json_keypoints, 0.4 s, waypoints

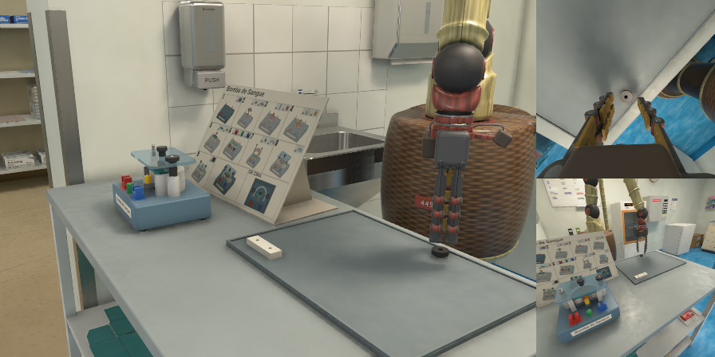R 476 129 67, 0 0 -100, -94 -35 0, 48. Camera 1337 393 401, -76 -58 -28, -61 79 0
{"arm": {"points": [476.5, 128.6, 187.3, 508.2, 140.9, 67.2, 444.5, 116.9, 67.3]}}

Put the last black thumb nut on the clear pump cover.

{"arm": {"points": [476.1, 128.4, 152.3, 507.8, 140.6, 32.3, 444.1, 116.6, 32.3]}}
